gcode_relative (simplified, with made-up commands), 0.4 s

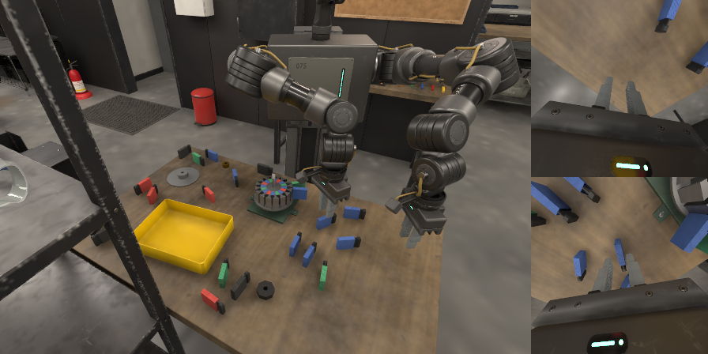R 509 20 72, 0 0 -100, -87 -50 0, 25. L 621 210 93, 0 0 -100, -99 -14 0, 25. Base. Camera 1118 -101 641, -80 -7 -60, -8 100 -1

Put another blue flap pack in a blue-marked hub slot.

T1 G91 G1 X-0.3 Y-0.8 Z-8.0 A-0.1 B0.1 C0.5 S24.8
